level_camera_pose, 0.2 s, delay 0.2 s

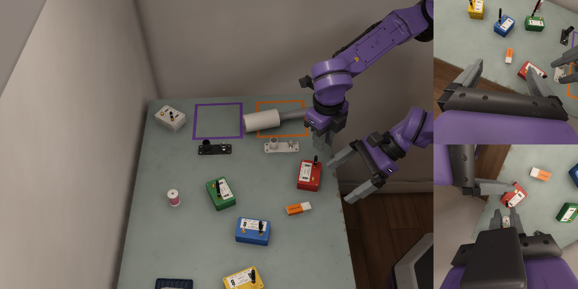R 189 875 737, 0 100 0, -78 0 -62, 20. L 222 908 641, -75 64 -19, -24 1 97, 94. Base. Camera 1815, -6 76 65, 100 8 0
R547719434500600500422500438020 L556727410425564481476501597094 B500500500

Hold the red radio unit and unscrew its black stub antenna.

R545724436500600500401500485020 L554733424417554512514500599094
